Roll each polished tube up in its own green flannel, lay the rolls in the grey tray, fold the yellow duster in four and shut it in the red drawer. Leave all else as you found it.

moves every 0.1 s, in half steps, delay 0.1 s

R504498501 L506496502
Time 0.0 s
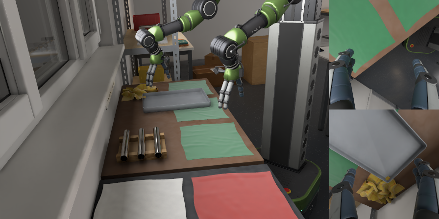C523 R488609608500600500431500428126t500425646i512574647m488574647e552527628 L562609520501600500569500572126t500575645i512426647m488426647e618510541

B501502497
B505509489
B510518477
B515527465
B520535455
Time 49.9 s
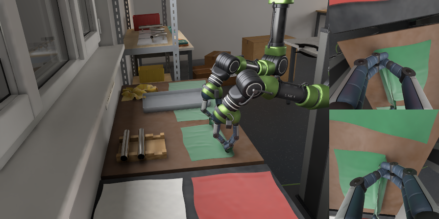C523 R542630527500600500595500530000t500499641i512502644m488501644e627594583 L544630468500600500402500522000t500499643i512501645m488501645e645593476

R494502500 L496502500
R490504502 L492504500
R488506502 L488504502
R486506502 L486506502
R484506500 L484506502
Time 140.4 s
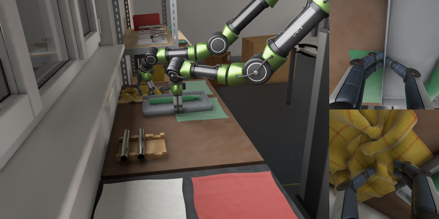C523 R467637632500600500582500442039t500471645i512528646m488527646e565567601 L508636566500600500497500600000t500508644i512494646m488494645e583574504

R504504498
Rt500504500i500495500m500496500
R502502498t500504500i500495500m500496500
R502504498m500496500
Rt500504500i500496500m500496500
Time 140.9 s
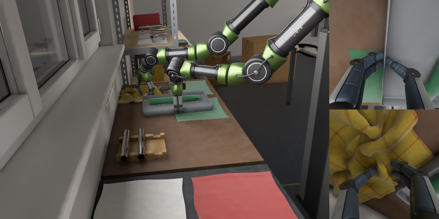C523 R467638632500600500582500442027t500477645i512521646m488522646e565566601 L508636566500600500497500600000t500508644i512494646m488494645e583574504

R502502498t500504500i500496500m500496500
R504500498i500496501m500496501
Rt500504501i500496501m500496501
Ri500496500m500496500
R504502498t500504500i500495500m500495500
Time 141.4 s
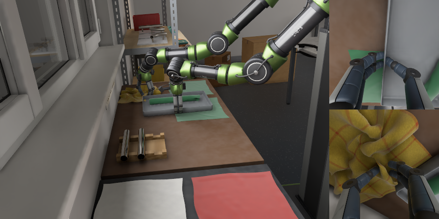C523 R467638632500600500582500442017t500482646i512515647m488517647e565566601 L508636566500600500497500600000t500508644i512494646m488494645e583574504

Rt500505500i500495500m500495500
Rt500506500i500495500m500495500
Rt500505500i500495500m500495500
Rt500505500i500495500m500495500
Rt500505500i500496500m500495500
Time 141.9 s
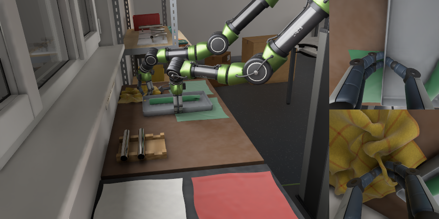C523 R467638632500600500582500442002t500490646i512507646m488509646e565566601 L508636566500600500497500600000t500508644i512494646m488494645e583574504

R504500498t500505500i500496500m500495500
Rt500506500i500495500m500495500
R504502498t500507500m500494500
Rt500502499i500493499m500493499
Rt500508497i500494498m500494498
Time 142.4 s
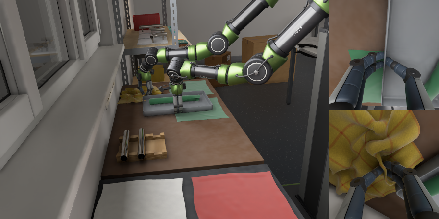C523 R467637632500600500582500442000t500490647i512506648m488508648e565566601 L508635566500600500497500600000t500508644i512494646m488494645e583574504

R504504498t500520490i500484493m500485493
R504502498t500530482i500477488m500477488
Rt500534478i500474485m500473485
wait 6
R502496498
R504494498
R504494500
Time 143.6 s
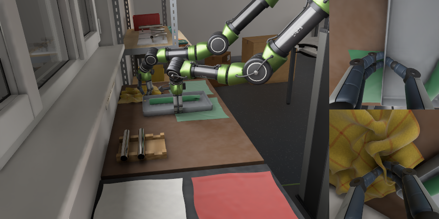C523 R467637632500600500582500442000t500491647i512506648m488507648e565566601 L508636566500600500497500600000t500508644i512494646m488494645e583574504

R502494504
R502494510
R500494512
R500496514
R500496514
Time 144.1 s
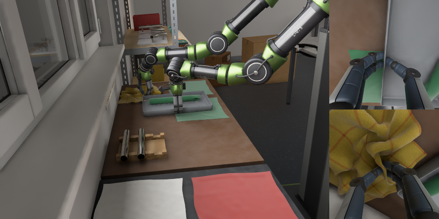C523 R467637634500600500582500442000t500491647i512506648m488507648e564566602 L508636566500600500497500600000t500508644i512494646m488494645e583574504

R500496516
R500496516
R498496516
R498494516
R498496516
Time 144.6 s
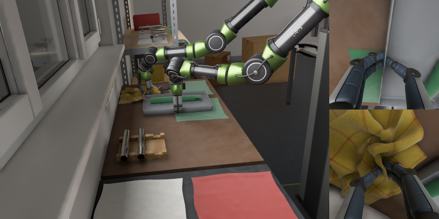C523 R466637637500600500582500443000t500491647i512506648m488508648e563564604 L508635567500600500497500600000t500509644i512495645m488494645e583574504

R500496516
R504496496 L502496498
hold
hold
hold
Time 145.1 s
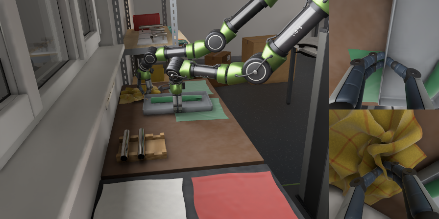C523 R466637637500600500582500443000t500491647i512505647m488509648e563564604 L508635567500600500498500600000t500509644i512495645m488494645e583574504

R502496498
hold
hold
Li500514492m500515492
L504498496
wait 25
Lt500480490i500513493
hold
hold
hold
hold
hold
hold
hold
hold
hold
hold
hold
hold
hold
hold
hold
hold
hold
hold
hold
hold
R502494498
R502492496
R502490496
R504486494
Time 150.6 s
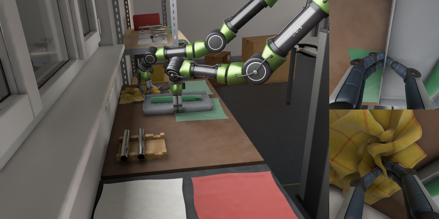C523 R466637637500600500582500443000t500491647i512505647m488509648e563564603 L508635567500600500498500600000t500509644i512495645m488494645e583574504

R504484492
R504482490
R502482490
R502482490
R502482490
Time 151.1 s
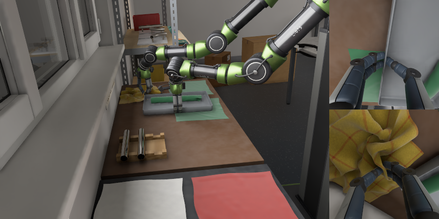C523 R466635636500600500582500442000t500491647i512505647m488509648e564565603 L508635567500600500498500600000t500509644i512495645m488494645e583574504

R502482490
R504482490
R504480488
R504482488
R502482488
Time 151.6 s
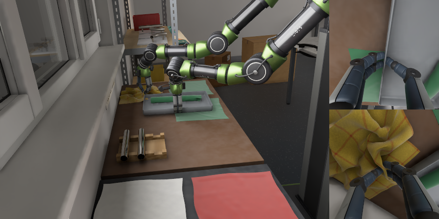C523 R467632634500600500582500442000t500491647i512505647m488509648e565566602 L508635567500600500497500600000t500508644i512494645m488494645e583574504

R502482490
R502482490
R502480490
R502482490
R504482490
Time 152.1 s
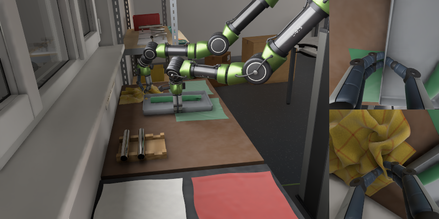C523 R467629632500600500582500442000t500491647i512505647m488509648e565567601 L508635567500600500497500600000t500508644i512494645m488494645e583574504

R502480490
R504480490
R502480488
R504482488
R502482488
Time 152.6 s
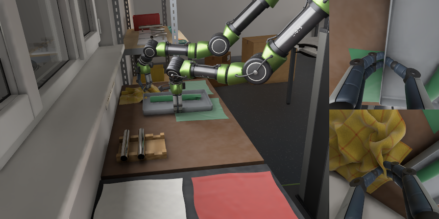C523 R467626631500600500582500442000t500491647i512505647m488509648e566568600 L508635567500600500497500600000t500508644i512494646m488494646e583574504

R502482488
R502482488
R504482488
R504482488
R502482488 Lm500517491
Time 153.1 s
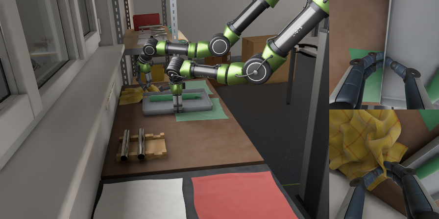C523 R467624629500600500582500442000t500491647i512505647m488509648e566568599 L508635567500600500497500600000t500508644i512494646m488494646e583574504

R502482490
R502482490
R502482492
R502480492
R502480494
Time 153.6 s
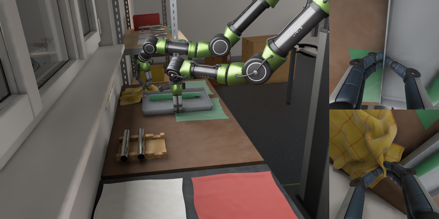C523 R467621627500600500582500442000t500491647i512505647m488509648e566569598 L508635567500600500497500600000t500508644i512494646m488494646e583574504

R504480496
R504480498
R502480498
R502478498
R502478498
